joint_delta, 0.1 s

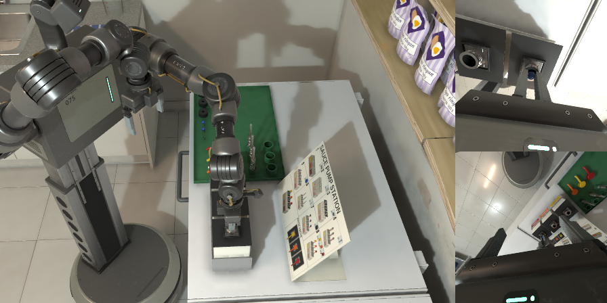R joints 136 -4 -88 112 -67 41 -144, 313 48 542, 0 0 -100, 0 100 0, 110. L joints 90 1 -114 62 -68 11 12, 603 73 211, 1 0 -100, 62 -78 0, 15. Torso joints 938. Base. Camera 1050 -587 1434, -39 55 -74, 82 58 0

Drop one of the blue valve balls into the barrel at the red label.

R500500500500500500499500 L500499499498500501499511 B500500500
